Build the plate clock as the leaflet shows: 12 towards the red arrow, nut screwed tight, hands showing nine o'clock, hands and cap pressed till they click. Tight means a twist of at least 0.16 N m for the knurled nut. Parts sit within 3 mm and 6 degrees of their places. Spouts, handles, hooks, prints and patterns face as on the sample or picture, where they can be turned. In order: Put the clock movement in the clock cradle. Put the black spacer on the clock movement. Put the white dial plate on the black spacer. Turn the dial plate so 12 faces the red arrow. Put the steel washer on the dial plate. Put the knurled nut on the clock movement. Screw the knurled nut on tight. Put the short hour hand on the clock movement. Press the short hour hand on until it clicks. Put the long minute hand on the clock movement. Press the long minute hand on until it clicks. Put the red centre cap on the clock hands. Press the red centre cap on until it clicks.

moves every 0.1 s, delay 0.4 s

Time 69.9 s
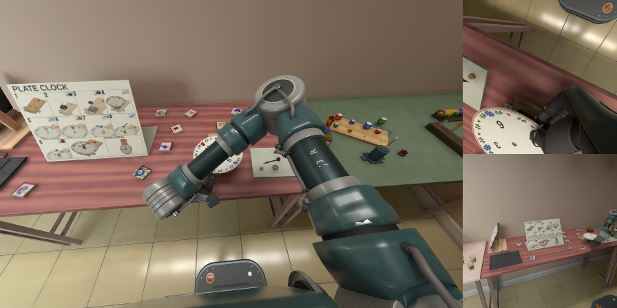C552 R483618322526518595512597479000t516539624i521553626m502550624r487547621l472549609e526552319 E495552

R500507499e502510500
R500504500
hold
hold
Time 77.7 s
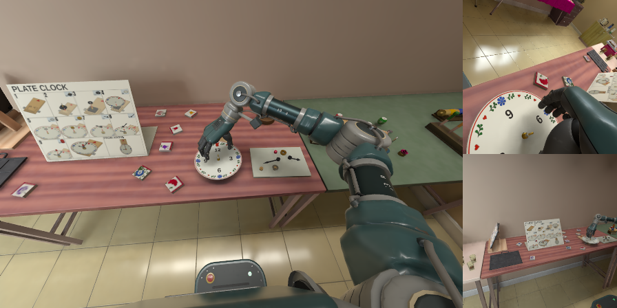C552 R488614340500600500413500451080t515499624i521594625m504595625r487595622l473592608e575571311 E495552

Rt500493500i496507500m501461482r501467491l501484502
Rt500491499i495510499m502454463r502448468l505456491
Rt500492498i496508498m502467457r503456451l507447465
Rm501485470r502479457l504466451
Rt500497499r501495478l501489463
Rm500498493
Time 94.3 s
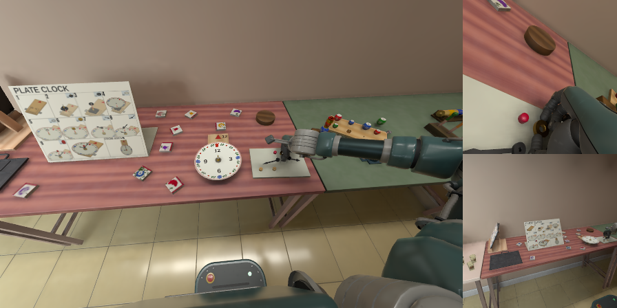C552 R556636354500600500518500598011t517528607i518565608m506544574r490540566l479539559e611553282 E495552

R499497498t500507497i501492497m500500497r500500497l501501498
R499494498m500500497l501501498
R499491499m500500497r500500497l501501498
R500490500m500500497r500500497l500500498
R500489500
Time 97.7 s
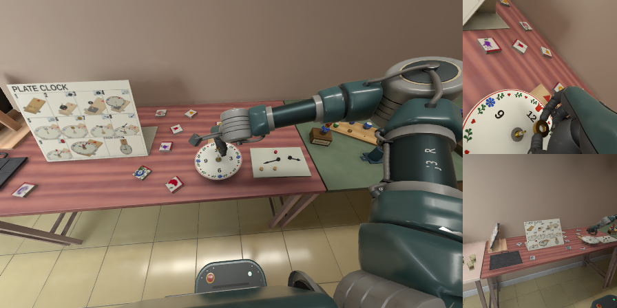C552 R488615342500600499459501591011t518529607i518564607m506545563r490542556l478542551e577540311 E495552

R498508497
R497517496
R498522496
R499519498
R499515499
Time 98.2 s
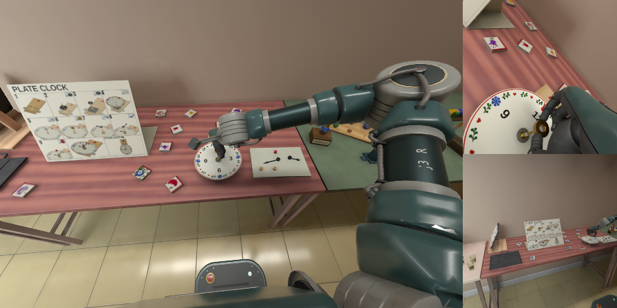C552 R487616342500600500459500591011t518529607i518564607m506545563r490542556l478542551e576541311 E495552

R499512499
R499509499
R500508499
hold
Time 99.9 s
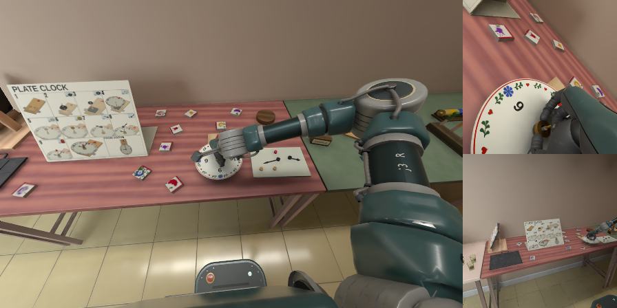C552 R487628341500600500459500591012t518528606i518565607m506545563r490542556l478542551e575548313 E495552

hold
R500499500
R502499501
R503498501i499501500m500500502r500500501l500500501
Rm500499506r500500503
Rt499500500r500499504l501498505
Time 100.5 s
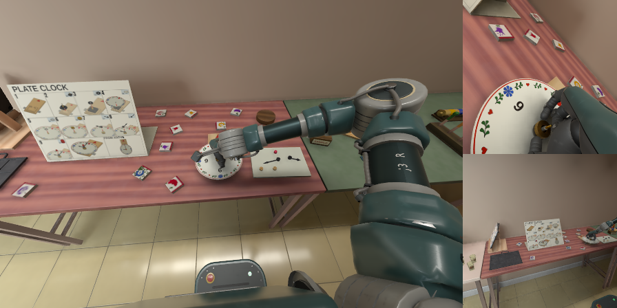C552 R487628341500600500459500591017t518525606i518568607m506545562r490542556l478542551e575548313 E495552

Rm500500506r500498507l500499504
Rm500500506
Rt500503500i500498500m500500506r500499506l500499504
R499500499t501505500i501495500r500500503l501499504
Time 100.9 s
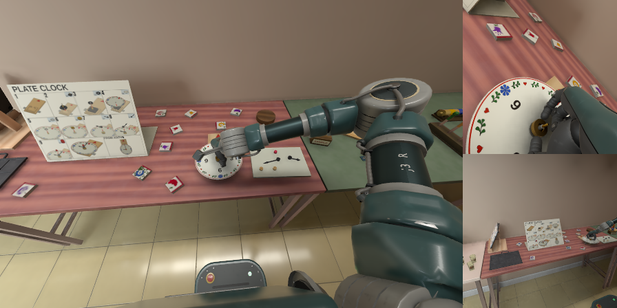C552 R488627342500600500459500591017t518525606i517569607m506544567r490542559l478541553e575548312 E495552

R498500499500501500500
R498500499500502500500i500495500
R498500499500507500500t500498500i499500500
R499500499500526500500t500501499i500498499m500500499r500500499l500500499e481504508
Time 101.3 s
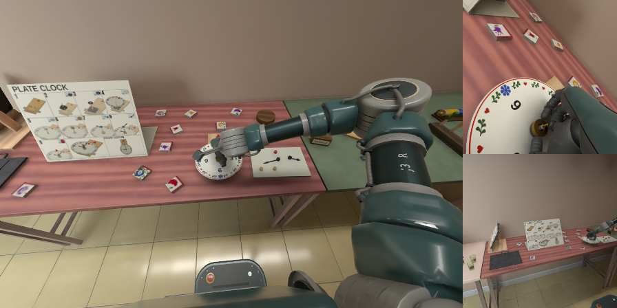C552 R488627342500600500459500591014t517527606i517567607m506544574r490540566l479539558e575548312 E495552

R499501498500547499500t500504498i501495498m500500497r500500497l500500497
R499500498500560499500t500507497i501493497
R499500497500563499500t501506498m500500497r500500497
R499500497500564500500t501507497i501492497m500500497r500500497l501501498
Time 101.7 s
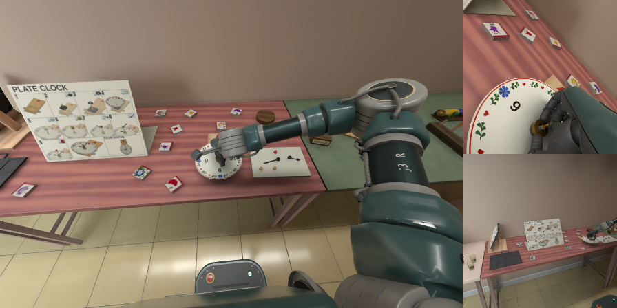C552 R488628342500600499472500596012t517527606i518565608m506544574r490540566l479539560e572549314 E495552

R498500497500564499500m500500497l501501498e449508508
R498501497499564499500m500500497r500500497l501501498
R498501497499564499500m500500497r500500497l500500498
R498501498499564500500
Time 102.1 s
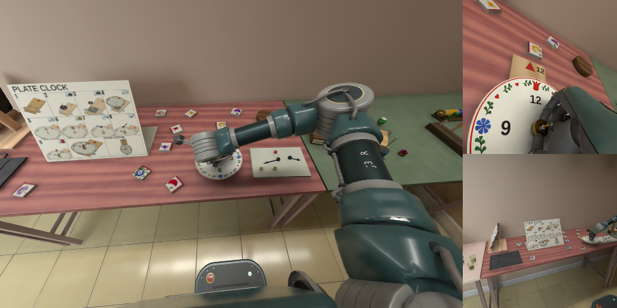C552 R488628341499600500553500585010t517529606i518564607m506544570r490540562l479539557e554555319 E495552

R498501498499563500500m500500497r500501497l500500498
R498500498500563500500e475476500
R497500499500564500500m500500497l500501498e480466501
R497498501501565500500
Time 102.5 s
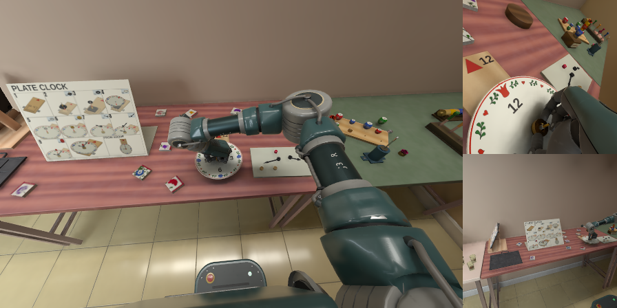C552 R488627341500600500599500514010t518529606i518564608m506544567r491540559l479540554e539560320 E495552

R498500500499564501500t500504499i501494498m500501499r499501499
R499500500499563501500t500501499i501498499m500500501r500501500l500500501
R499499500499558501500t500499500i500501500r500500501l500499501
R499499499500537500500t500498500
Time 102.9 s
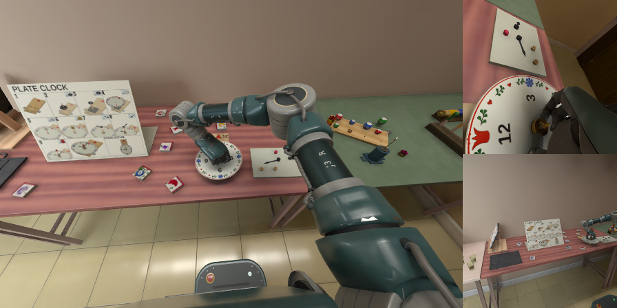C552 R487628340501600501574500433009t518530606i518563607m506544564r491541557l479541552e534555320 E495552

Rt499498500i499502500r500499500
Rt499497500i499502500
Rt499496499i499503499
Rt499496500i500502500
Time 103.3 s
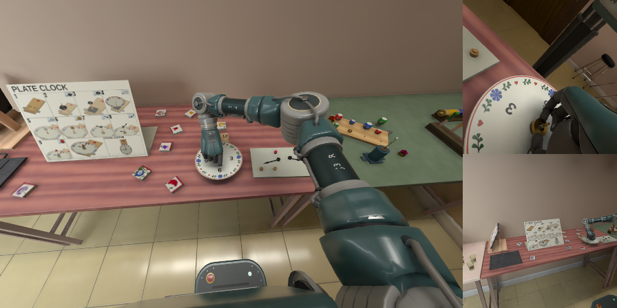C552 R487628341500600499509499400011t518528606i518565608m506544564r491541558l478540553e543560320 E495552

Rt500499500i500502500m500500503r500500502l501500502
Rm500500506l500500502
R500500499500487500500m500500506r500500505l501499505
R501499499501465500500i500501500m500500506l500499504
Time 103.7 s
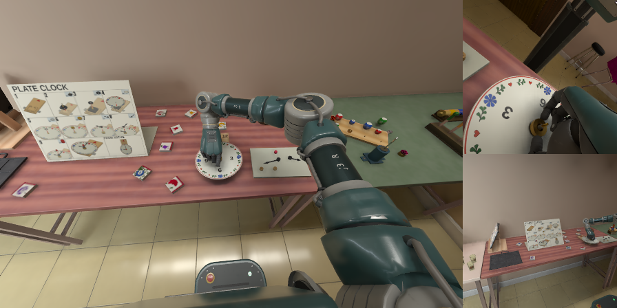C552 R487628341500600500508500400016t517524606i517567607m506544564r491541557l478540553e544560320 E495552

R500499499501446500500m500500504l500499504
R500499498501438499500r499500502l500500502e473485499
R501500498500437499500r499500502l500500502
R501499498500436499500m500500501
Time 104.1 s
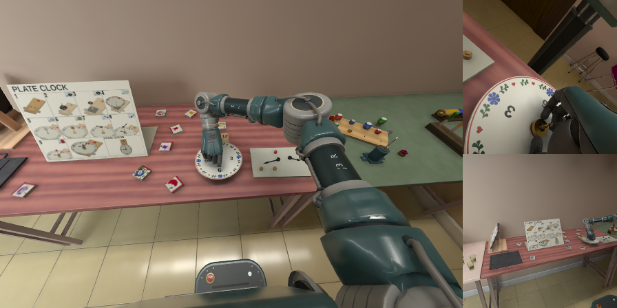C552 R487628341500600500528500404016t517525606i517569608m506544571r491540562l479539557e540559320 E495552

R501500498500436499500r500500502
R501500499501436500500r500500502
R502500500501437500500
R501499500500437500500
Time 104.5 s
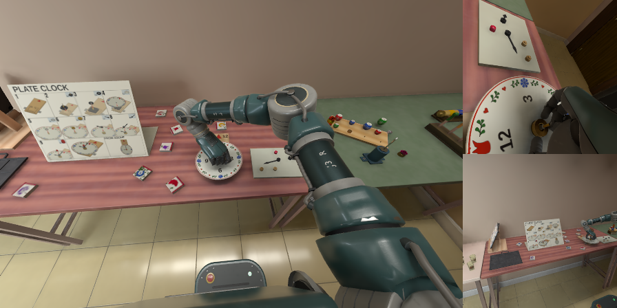C552 R488628341500600500591500458017t517525606i517569608m506544574r490540564l478539559e533553320 E495552

R500499499500437499500
R500500500500436500500e539489497
R500500499501450500500t500505500i500495500
R500499499501474500500
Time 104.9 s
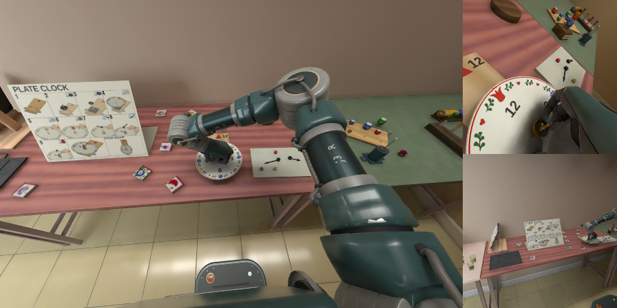C552 R488628341500600500590500543017t517525606i517569608m506544574r490540566l478539560e538545320 E495552

R499499499501494500500i500495500
R498500500500502500500t500498500i501495500
R499500500500516500500t500499499i500499499
R499500499500537500500t501502498i501497498m500500498r500500498l501500499
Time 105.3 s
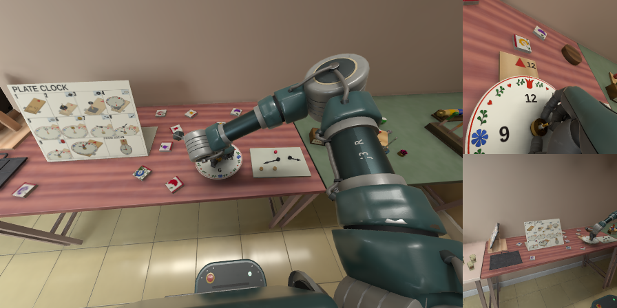C552 R488628341500600500544500590012t517528606i517566608m506544574r490540566l478539560e550540318 E495552

R498500498500554500500t501507497i501495497m500500497r500500497l501500497
R497500498499561500500t501507498i501494497m500500497
R498499499499563500500t501507498i501492497m500500497r500500497
R499500499499563500500m500500497r500500497l501501497e476514500
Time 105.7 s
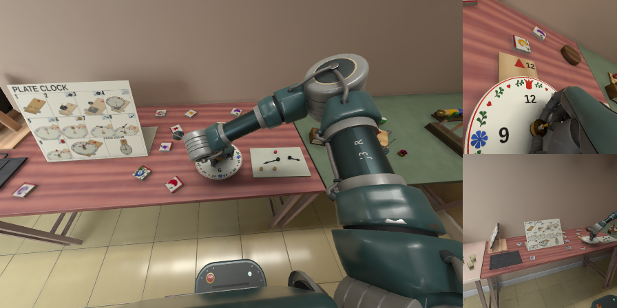C552 R488628341500600500562500578012t517527606i518564607m506544574r490540566l478539560e546543319 E495552

R498500499500563500500m500500497
R498500500500563500500m500500497r500500497
R499500500499563500500m500500497r500501497l500500498
R499500500499562500500
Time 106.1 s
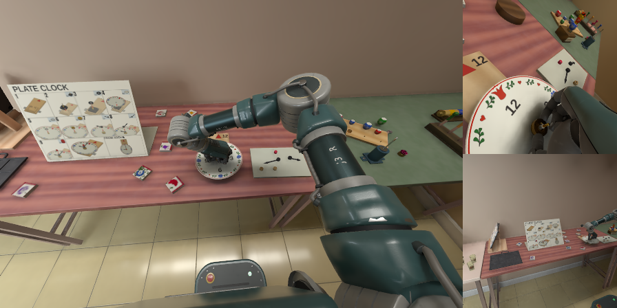C552 R488628341500600500600500506010t517529606i518564607m506544570r490540562l479539556e536551320 E495552

R499500501500562500500m500500497r500501497l500500498
R500499501500563500500e524509501
R500499501500563501500t500503499i501496499m500500499r500500499
R500499501499563501500t499500500i500499500m500500502r500500501l500500501
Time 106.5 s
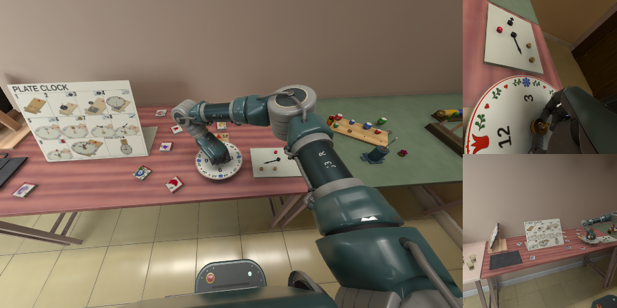C552 R487628341500600500570500429009t517529606i518564608m506544566r490541559l479540553e534557320 E495552

R500499501499549501500t500499500i500501500m500500502
R500499500499526500500t500498500i500502500
R499500499500495500500t501497500i500502499
R499500498501466500500t500496500i500502499
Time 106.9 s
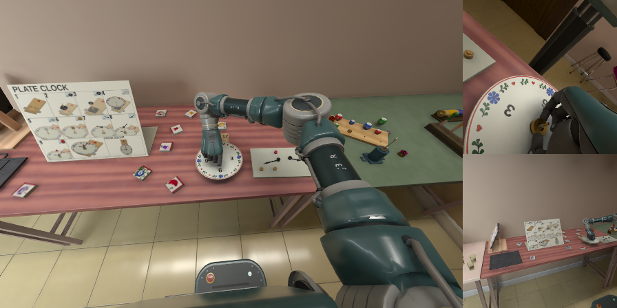C552 R487628341500600500493500400009t517529606i518564608m506544565r490541557l479540552e547560320 E495552

R499500497501447500500i500503500
R499500497501439500500
R500500497500437500500m500500504r500499504l501499502
R501499498500437499500m500500506l500499504
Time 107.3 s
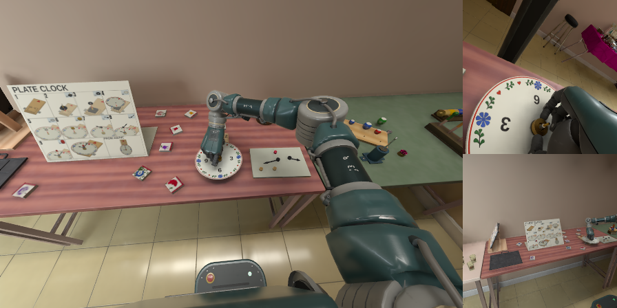C552 R487628341500600500490500401014t517526606i518567607m506544566r490541558l478540553e547561320 E495552

R501499498501437499500i499500500m500500506
R501500498501437499500m500500504r500500502l500500503e493480499
R501500498501438499500r500500502
R501499499501438499500r500500502l501500502
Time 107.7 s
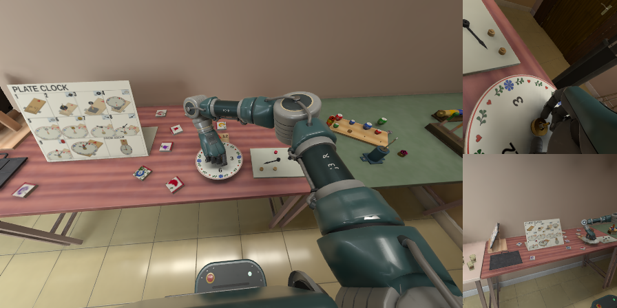C552 R487628341499600500568500426017t517524606i518569608m506544569r490540561l479539555e535558320 E495552

R501498500500438500500m500500501r500500502
R501499500500438500500r500500502
R501500500500438500500l500500501
R500500499501438500500e539489498
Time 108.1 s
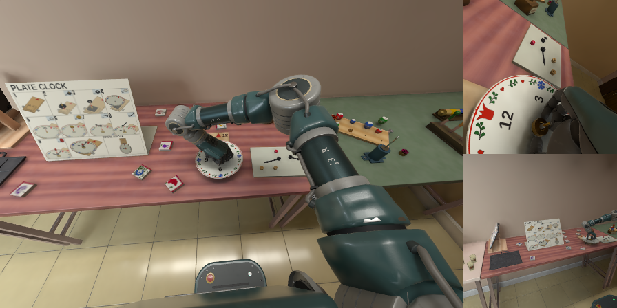C552 R488627341500600500600500503017t517524606i517569608m506544573r490540564l479539558e535548320 E495552

R500500499501451500500t501505500i501495500
R500500499501475500500
R499500500500494500500i501495500
R498499499500502500500i500499500
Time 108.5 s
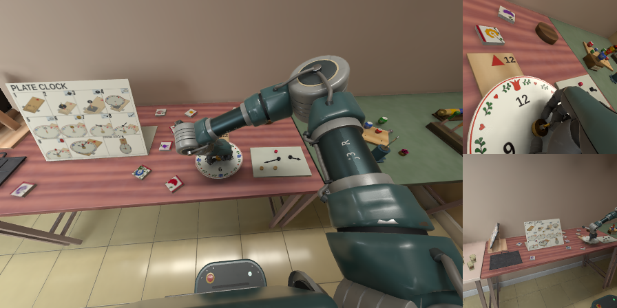C552 R488627341500600500562500578017t517524606i517569608m506544574r490540566l479539560e546541319 E495552

R498499499500515500500t499499499i500498499
R499500499500537500500t500502498i501495497m500500498r500500498l500501498
R498500499500555500500t500505497i501492496m500500497r500500497l501500497
R498500498499562500500t501506498m500500497
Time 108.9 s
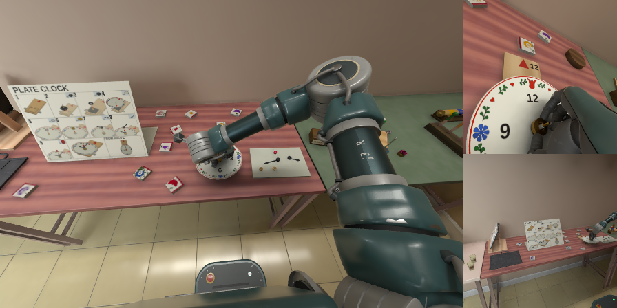C552 R488628341500600500544500590011t517528607i518565608m506544574r490540566l479539560e550542319 E495552

R498499498499563499500t501507498i501492497m500500497r500500497l501501497
R498499499499562499500m500500497r500500497l501500497
R498499499500562499500m500500497
R498499499500562500500i502491497m500500497r500500497l500500498
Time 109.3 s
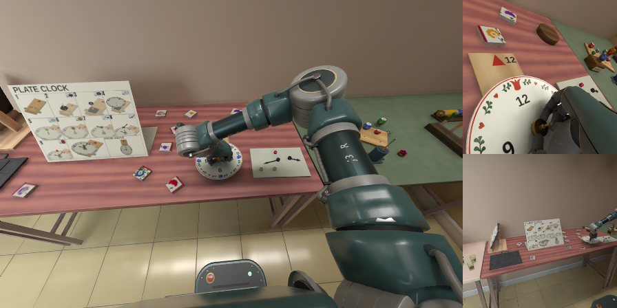C552 R488629341499600500589501546010t517529606i518564607m506544571r490540563l479539557e541549320 E495552

R499499500500563500500e492497500
R499499500500563500500t501507497m500500497r500501497l500500498
R499499501500563500500
R499500501499562501500m500500497l500501498
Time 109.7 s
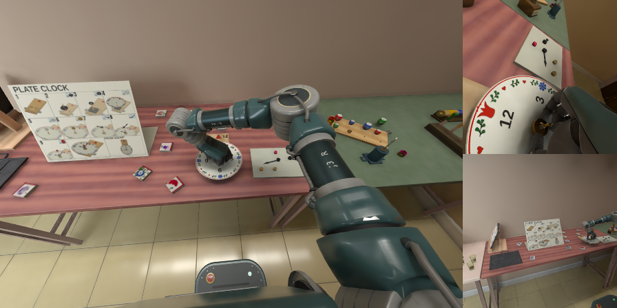C552 R488629341500600500593500464009t517529606i518564608m506544568r491540560l479539554e534558320 E495552

R500499502500562501500t501504498i500496498m500500499l500501500
R500499501500562501500t500499500i500499500m500500502r500499501l500500501e545504498
R501498501500549501500i500501500m500500502
R500499500499525501500t499498500i500501500
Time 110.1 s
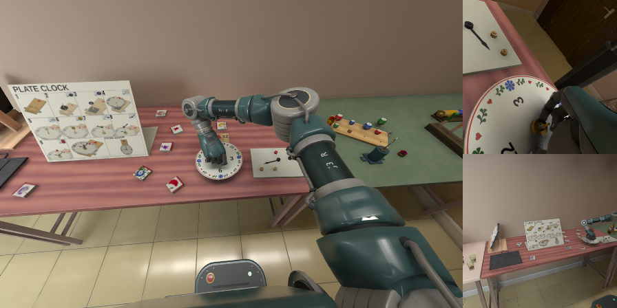C552 R487629341500600500534500406009t517529607i519563608m507544565r491541557l479540552e538558320 E495552

Rt500497500i500502499
R499500499500500500500t500496500i500502499
Rt500496500i500504499
Rt500498500i500503500m500500501
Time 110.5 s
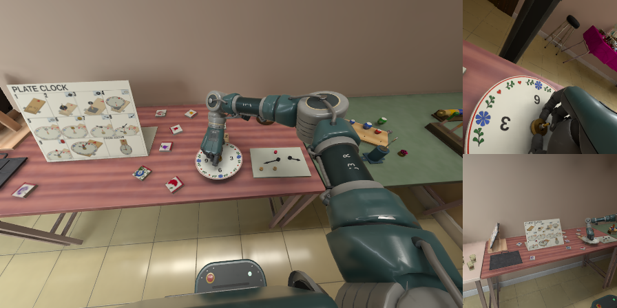C552 R487628341500600500471500404011t517528607i518566609m506544566r491540558l479540553e551558319 E495552

Ri499502500m500500504r500500502l500500502
R499500498500496500500t500501500m500500506r499501505
R498500498501477500500m500500506l500499505
R498500497501455500500r500500503
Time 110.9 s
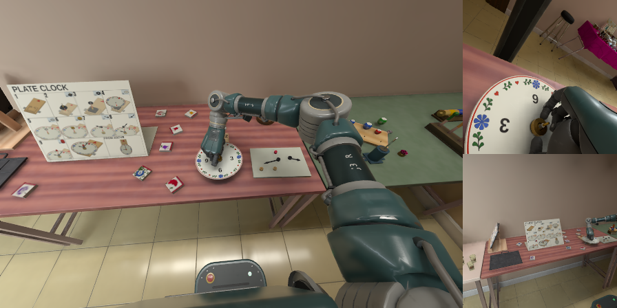C552 R487628341500600500471500404017t517524607i518569608m506544566r491540558l479540553e552559319 E495552

R498499497501440499500m500500502r500500502l500500504
R499499496501436499500m500500501r500500502
R500499497501436499500r500500502e469487499
R501500498500436499500r500500502
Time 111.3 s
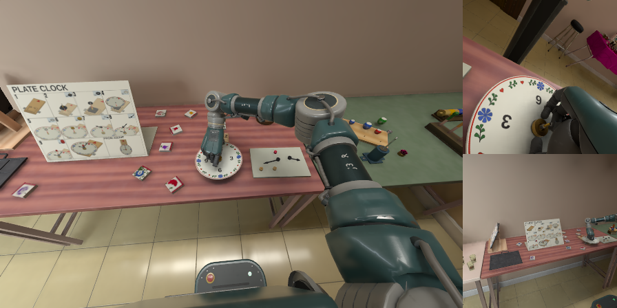C552 R487628341499600500500500400017t517524607i517569608m506544573r490540563l478539557e545558320 E495552

R501500499500436499500l501500500
R501500498500436499500
R501499499501436500500
R501499499501436500500
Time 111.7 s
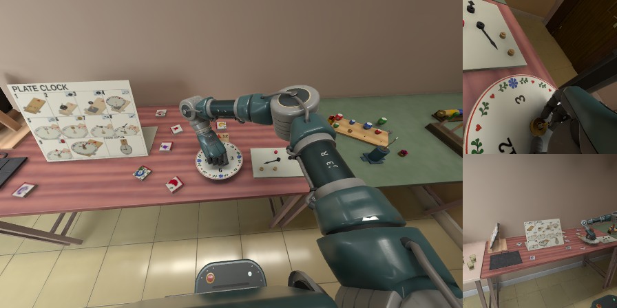C552 R487628341499600500577501436017t517525607i517569608m506544574r490540565l478539559e533554320 E495552

R501499499501437500500e517474498
R501500499500437499500e526479498
R500500500500437499500e537489498
R500500500500441500500t500503500i500497500
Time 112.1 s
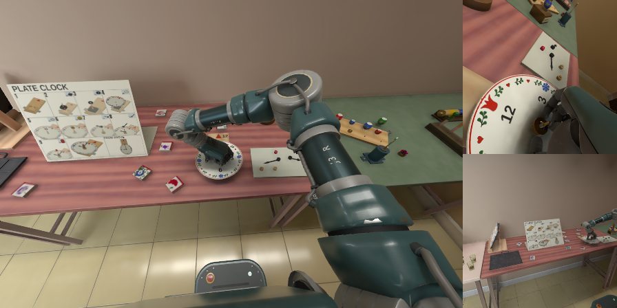C552 R488628341499600500598501519017t517525607i517569608m506544574r490540566l479539559e535546319 E495552

R500499500501461500500t501505500i501495500
hold
R498500499500499500500i501495500
R498500499500507500500t500500499i500500499
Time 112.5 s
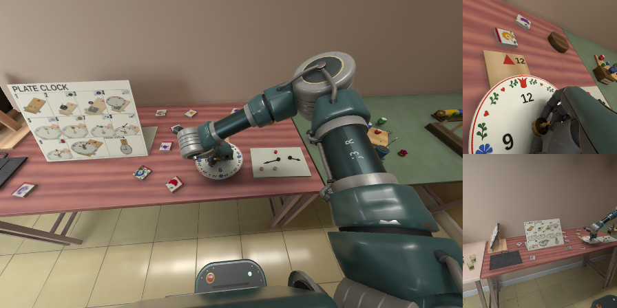C552 R488628341500600499550500587016t517525607i517569608m506544574r490540566l479539559e548540319 E495552

R498500499500526500500i500497498e490521505
R499500498500547500500t500503498i500495497m500500497r500500497l500500497
R499501498500560500500t501506497i501492497
R498500498500562500500m500500497r500500497e469519502
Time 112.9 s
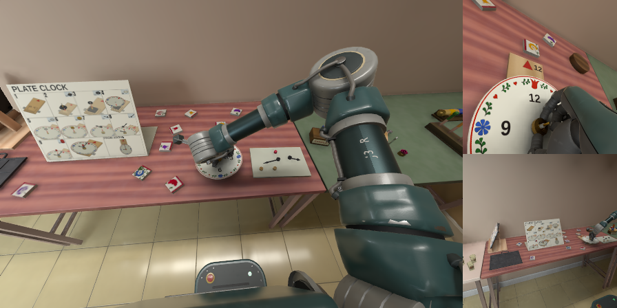C552 R488628341500600500540500592011t517528607i518566608m506544574r490540566l479539559e550538318 E495552

R498499498500562500500t501507498i501492498m500500497r500500497l501501498
R498499498499562500500m500500497r500500497l501501498e476509499
R498499499499562500500m500500497l501501498e480506499
R498499499500561500500m500500497r500500497l500500498
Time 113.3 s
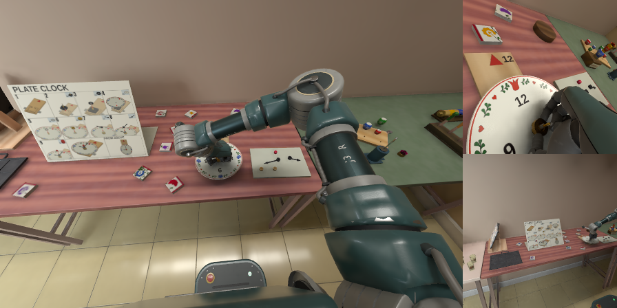C552 R488628341500600500591500542010t517529605i518564607m507544571r490540563l479539557e540549320 E495552

R498500499500561500500m500500497l500500498
R499500500500561500500
R499500500500562500500i501492496m500500497r500501498l500500498
R499500500500562500500t500505497i501494497m500500498e526511501
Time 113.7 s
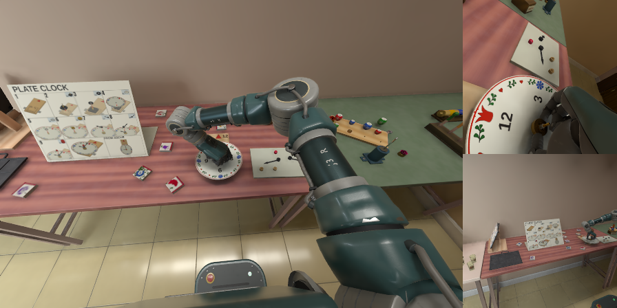C552 R488628340500600500591500460009t517529606i518564608m507544567r490540560l479540554e533553320 E495552

R500499501500561501500t500502499i500498499m500500501r499500500l500501500
R501499501500557501500t500499500i500501500r500499501l500500501
R501499500500537500500t500498500i500501500
R500499499500511500500t500497500i500501500
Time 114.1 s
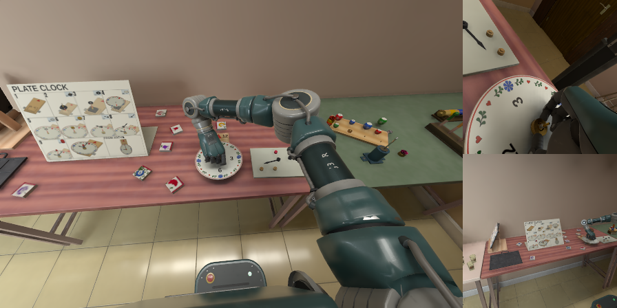C552 R487628341500600500530500405009t517529606i518564608m507544564r491541557l479540552e539559320 E495552

R498500498501478500500t500497500i500502500
R498500498501454500500t500496500i500504500
R498500497501441500500t500498500
R499499497500438500500m500500503r500500502l500500502e463490500
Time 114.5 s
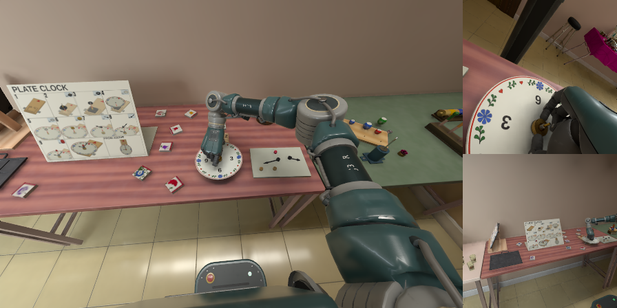C552 R487628341500600500478500402012t517527606i517566608m507544566r491540558l478540553e550560319 E495552

R501500497501437499500m500500506
R502499498501437499500m500500506r500501505l501498503
R501499498501437499500i500500499m500500505r500500504l501498503
R501499499501437499500l501499503
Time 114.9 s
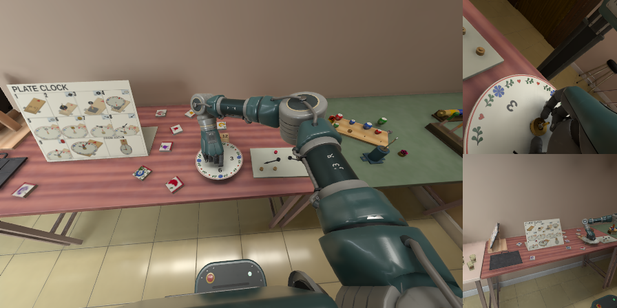C552 R487628341499600500546500411017t517524606i517569608m507544566r491540559l478540553e537558320 E495552

R501500499501437499500m500500502r499500502l500500502
R501500499500438499500r499500502
R501500499500438500500l500500502e517474498
R501500500500438500500
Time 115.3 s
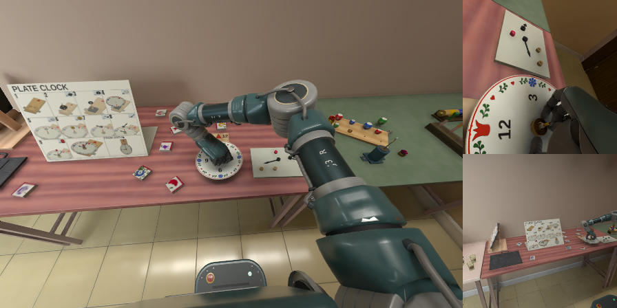C552 R488628340499600500598501478017t517524606i517569608m507543573r491540564l479538557e533551320 E495552

R501499500501438500500e538490498
R500499499501442500500t500503500i500498500
R500500499500463500500t500505500i500495500
hold
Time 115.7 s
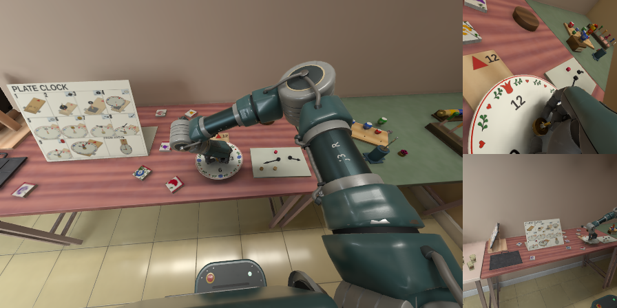C552 R488628341500600500580500560017t517524606i517569607m507543574r490540566l479539559e540541319 E495552

R497500500500500500500i500495500
R498499499501507500500i500501500
R499500499500526500500t500499500i500499500
R499500498500547500500t500500499i500497499l500500499
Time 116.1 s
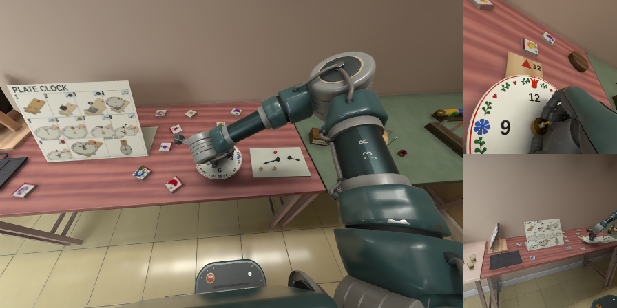C552 R488628341500600500537500593011t517528607i517566608m507543574r490540566l479539560e551540318 E495552

R498500499500559500500t501503498i501493498m500500497r500501497l500500498
R498500498500562500500t501506497i501492497r500500497l501500497
R498500498499562500500i501493497m500500497r500500497l501501497
R498500498499562500500t501507498i501492497m500500497r500500497
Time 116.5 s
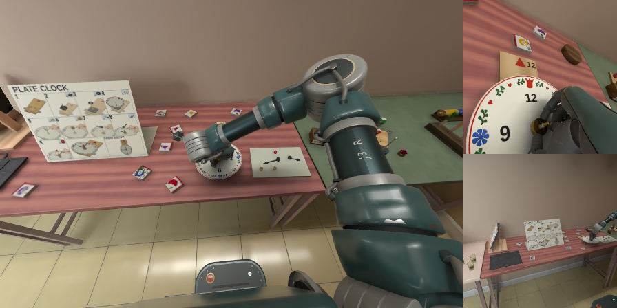C552 R488628341500600500565500576011t517528607i517565608m507543574r490540566l479539559e545543319 E495552

R498499499499562500500m500500497l501501498
R498499499500562500500m500500497r500500497l500500498e489508500
R498499500500562500500t501507497m500500497r500501497l500500498
R498499500500561500500m500500497l500500498
